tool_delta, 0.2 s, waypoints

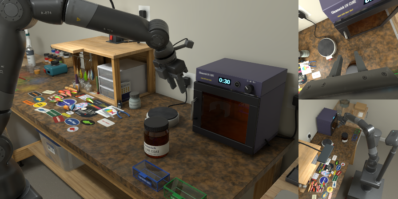R 92 350 953, 33 89 32, 63 4 -77, 38. Camera 1462, -1 38 92, 100 2 0

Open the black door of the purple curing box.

R524500541501502488497
